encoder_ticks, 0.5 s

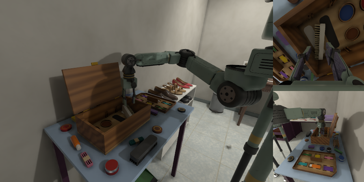R joints 35 106 -90 100 -74 88 -91, 714 137 115, -1 -2 -100, 41 91 -2, 45. Torso joints 614. Base. Camera 218 643 456, 61 -70 -36, -75 -66 3
2444,3251,1020,3182,1202,3052,1011,45,614,0,0,2048

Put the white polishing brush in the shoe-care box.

2446,3241,1013,3185,1189,3033,1022,60,614,0,0,2048
